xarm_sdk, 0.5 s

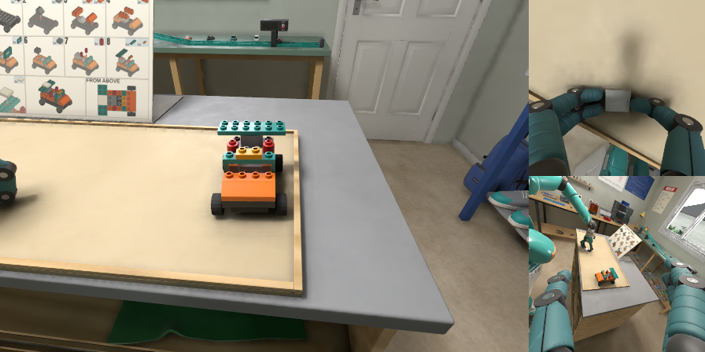R 289 -242 407, 45 86 -23, 84 -33 43, 126, tips 0 -75 146, 12 74 147, -12 74 147. L 399 412 9, 0 0 -100, 59 -81 0, 34, tips 0 26 130, 12 -25 131, -12 -26 131. Base. Head 5 35. Camera 195 8 239, 81 7 -58, 9 -100 0
right.set_servo_cartesian([289.5, -241.9, 407.3, 118.6, -60.8, 126.7])
right.set_gripper_position(850)
right.move_thumb(0.0, -74.9, 145.6)
right.move_index(11.5, 73.6, 146.7)
right.move_middle(-11.5, 73.6, 146.7)
left.set_servo_cartesian([399.1, 411.5, 9.1, -179.8, -0.2, 35.8])
left.set_gripper_position(232)
left.move_thumb(0.0, 25.8, 130.0)
left.move_index(11.5, -25.4, 130.9)
left.move_middle(-11.5, -25.9, 131.2)
base.move(0.0, 0.0, 0.0)
head.move(5.1, 35.5)

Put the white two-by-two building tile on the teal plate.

left.set_servo_cartesian([399.2, 411.6, 9.3, -179.8, -0.2, 35.8])
left.set_gripper_position(156)
left.move_thumb(0.0, 21.8, 128.6)
left.move_index(11.5, -18.4, 129.5)
left.move_middle(-11.5, -18.3, 129.9)
base.move(0.1, 0.1, 0.0)
